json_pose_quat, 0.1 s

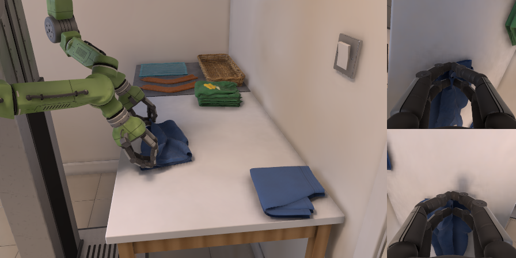R 277 -141 821, 47 1 -88, -88 -2 -47, 0, tips 18 -5 147, 18 4 147, -18 9 145, -18 -7 145. L 275 144 821, 51 14 -85, 82 22 53, 0, tips 19 4 147, 18 -5 147, -18 -8 145, -18 9 146. Base. Camera 308 -971 1336, 11 89 -45, 99 -12 -1
{"right": {"position": [0.277, -0.141, 0.821], "rotation": [0.173, -0.693, 0.679, -0.172], "gripper": 0.000, "thumb": [0.018, -0.005, 0.147], "index": [0.018, 0.004, 0.147], "middle": [-0.018, 0.009, 0.145], "ring": [-0.018, -0.007, 0.145]}, "left": {"position": [0.275, 0.144, 0.821], "rotation": [0.169, 0.584, 0.763, 0.221], "gripper": 0.000, "thumb": [0.019, 0.004, 0.147], "index": [0.018, -0.005, 0.147], "middle": [-0.018, -0.008, 0.145], "ring": [-0.018, 0.009, 0.146]}, "base": [0.000, 0.000, 0.000]}

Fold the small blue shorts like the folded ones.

{"right": {"position": [0.275, -0.142, 0.822], "rotation": [0.175, -0.691, 0.680, -0.174], "thumb": [0.018, 0.025, 0.126], "index": [0.018, -0.036, 0.115], "middle": [-0.018, -0.027, 0.120], "ring": [-0.018, 0.030, 0.119]}, "left": {"position": [0.274, 0.144, 0.821], "rotation": [0.169, 0.584, 0.762, 0.223], "thumb": [0.019, -0.026, 0.127], "index": [0.018, 0.036, 0.115], "middle": [-0.018, 0.029, 0.120], "ring": [-0.018, -0.030, 0.119]}}
